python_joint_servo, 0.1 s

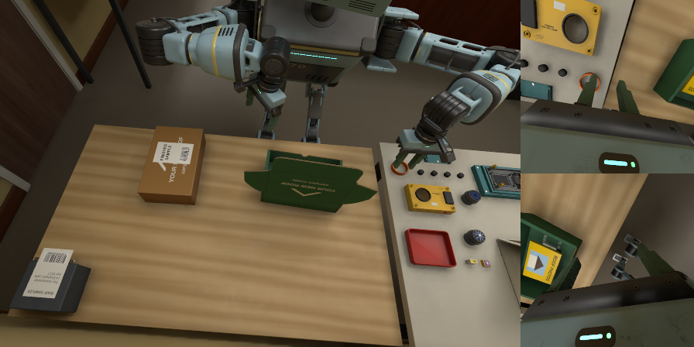R joints 143 35 -87 122 -71 101 -45, 399 -142 166, 2 -13 -99, -74 -67 7, 102. L joints 146 63 -101 116 -84 89 -123, 487 311 127, 14 1 -99, 8 -100 0, 36. Torso joints 294. Base. Camera 950 -109 805, -48 -1 -88, -12 99 5
right.servo_j([2.492, 0.617, -1.513, 2.132, -1.239, 1.764, -0.780])
right.gripper.move(0.102)
left.servo_j([2.549, 1.097, -1.762, 2.030, -1.469, 1.556, -2.142])
left.gripper.move(0.036)
torso.move(0.294)
base.move(0.000, 0.000, 0.000)

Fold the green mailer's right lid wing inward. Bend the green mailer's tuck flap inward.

right.servo_j([2.491, 0.620, -1.513, 2.132, -1.240, 1.765, -0.783])
left.servo_j([2.549, 1.095, -1.762, 2.029, -1.469, 1.556, -2.140])
base.move(0.000, 0.012, -0.021)
